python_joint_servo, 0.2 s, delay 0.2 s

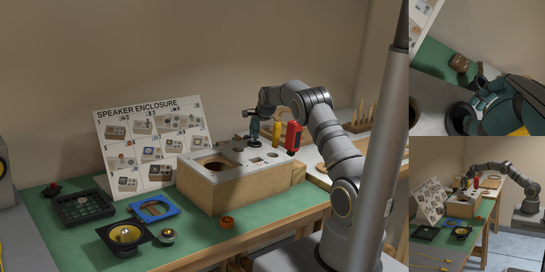R joints 13 52 -14 58 7 35 7, 654 -224 154, -1 0 -100, 87 -49 -1, 19, tips 14 30 101, 19 61 104, 6 62 103. Torso joints 577. Base. Camera -385 729 729, 76 -53 -38, -56 -83 5
arm.servo_j([0.228, 0.916, -0.243, 1.006, 0.127, 0.607, 0.120])
arm.gripper.move(0.019)
arm.move_thumb(0.014, 0.030, 0.101)
arm.move_index(0.019, 0.061, 0.104)
arm.move_middle(0.006, 0.062, 0.103)
torso.move(0.577)
base.move(0.000, 0.000, 0.000)

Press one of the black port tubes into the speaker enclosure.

arm.servo_j([0.228, 0.923, -0.242, 1.012, 0.127, 0.593, 0.120])
arm.gripper.move(0.033)
arm.move_thumb(0.013, 0.016, 0.104)
arm.move_index(0.020, 0.062, 0.105)
arm.move_middle(0.006, 0.062, 0.105)
